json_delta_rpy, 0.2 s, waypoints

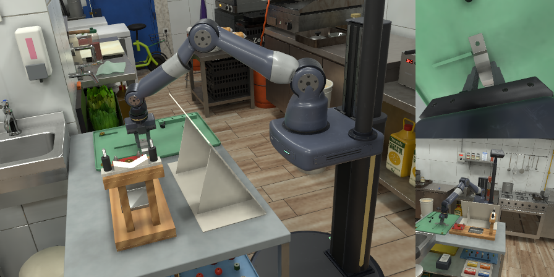R 605 -302 882, -1 -21 -98, -100 2 1, 30. Base. Camera 707 1128 1556, -22 -87 -43, -95 29 -8

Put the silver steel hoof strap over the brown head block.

{"arm": {"position": {"x": 2.9, "y": 9.6, "z": 30.0}, "rotation": {"roll": -0.1, "pitch": -0.1, "yaw": -0.3}, "grip": 0.23}, "base": {"forward": -0.1, "left": 0.2, "turn_left": 0.0}}
